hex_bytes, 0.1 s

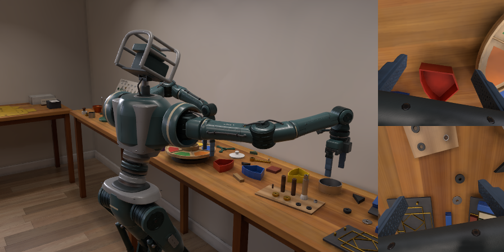R 555 485 1240, 0 100 1, 71 -1 71, 110. L 99 558 1672, 0 100 0, -27 -1 96, 101. Base. Camera 1530, 0 25 97, 100 0 0

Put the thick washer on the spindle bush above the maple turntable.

80080080080080080000080080080080080080015C7CC734820
